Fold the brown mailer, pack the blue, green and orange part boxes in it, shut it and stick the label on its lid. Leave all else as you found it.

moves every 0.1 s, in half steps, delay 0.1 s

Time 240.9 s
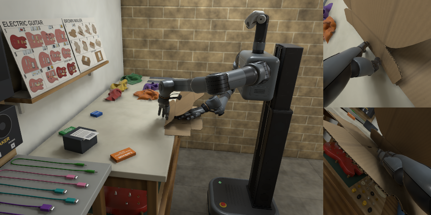C521 R546666603463593491410462477028t557603574i533643596m506652602r478644597e629629692 L504648574479592467491465407057t537422605i534350586m506347601r478355597e562569502

Li499509513
Li499510512
Li499510512
Li499510512
R503486503 Li499510512
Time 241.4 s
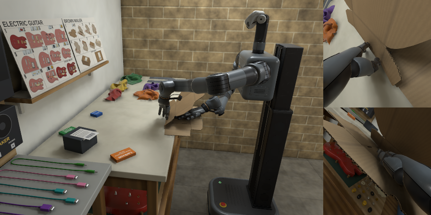C521 R546666603463593491410462476028t557603574i533643596m506652602r478644597e629629692 L504647575479593469491466406056t536422605i534352590m506347601r478355597e562569502

R509464507
R516462533501496496500m500501500 Li499510512
R524474566502490493500m500502498e521448571 Li500502502
R529484585502488493500m500502497e529426585 Li500498498m500502503
R526488591504490494500m500501498e534414583 L500504500496500501500i501494494m500503505
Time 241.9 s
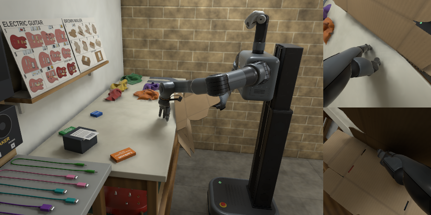C521 R551659613467594490410466472027t557603574i533642597m506651604r478645597e634618706 L505649574479592466489464407052t536422605i533361601m506346600r478355597e562569502

R524490589504490492500m500499500 Li501492491m500505506
R518492591502492493500m500503496 L499506498
R512492593502494493500 Li500501500m500505505
R508494593504496492500 Li500502502
R503494592504498492500 Li500503503m500504504
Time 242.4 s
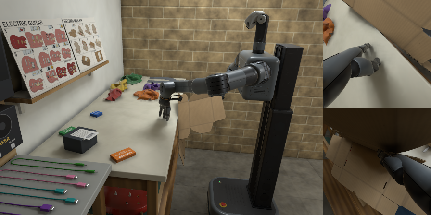C521 R557656639474596490411472463026t557603574i533642597m506649606r478644597e644591722 L505649575478592467490464407054t536422605i534355594m506348602r478355596e562569502

R502496595e521396522 Li500501502m500503503
R502496595502500495500e515398514 Lm500502501
R504494594504498492500m500499500e521412505 Li500501501m500502501
R492488584504498492500m500503496e504426499 Lm500501501
R475480566504498492500e480434499 Lm500501502
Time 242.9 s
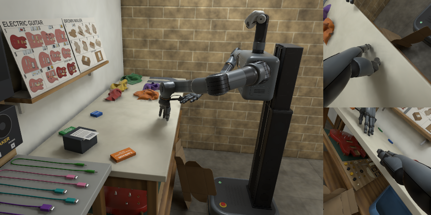C521 R558653664480598492411478461026t557603574i533643596m506648607r478644597e648565725 L505649575478592467489464407053t536422605i533357597m506347601r478355596e562569502

R458472538504498492500e468454499 Lm500504506
R452470513504498492500e464472500
R451470499504500494500e467490501 Lm500505506
R447468495504500494500e467502501
R439464494506498492500
